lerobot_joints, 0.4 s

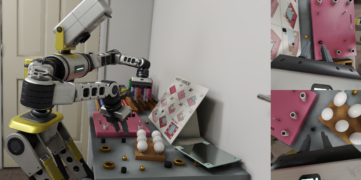R joints 82 66 -90 133 -99 59 5, 360 -139 67, 21 43 -88, 89 -45 0, 36. L joints 116 77 -115 120 -65 68 -47, 370 236 121, 5 -47 -88, -99 -12 0, 36. Torso joints 310. Base. Camera 573 -1149 430, -16 97 -18, 98 18 8
{"right_j1.pos": 82.3, "right_j2.pos": 66.1, "right_j3.pos": -89.6, "right_j4.pos": 133.5, "right_j5.pos": -99.0, "right_j6.pos": 58.8, "right_j7.pos": 4.8, "right_grip.pos": 33, "left_j1.pos": 116.0, "left_j2.pos": 77.3, "left_j3.pos": -114.6, "left_j4.pos": 119.7, "left_j5.pos": -64.6, "left_j6.pos": 67.6, "left_j7.pos": -46.5, "left_grip.pos": 33, "t1.pos": 310.3, "forward.pos": 0.0, "left.pos": 0.0, "turn_left.pos": 0.0}

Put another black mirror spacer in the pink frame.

{"right_j1.pos": 79.8, "right_j2.pos": 57.8, "right_j3.pos": -91.9, "right_j4.pos": 130.2, "right_j5.pos": -104.6, "right_j6.pos": 57.4, "right_j7.pos": 7.8, "right_grip.pos": 33, "left_j1.pos": 115.7, "left_j2.pos": 77.3, "left_j3.pos": -114.8, "left_j4.pos": 119.7, "left_j5.pos": -64.7, "left_j6.pos": 67.2, "left_j7.pos": -46.8, "left_grip.pos": 33, "t1.pos": 312.0, "forward.pos": -0.2, "left.pos": 0.0, "turn_left.pos": 0.0}
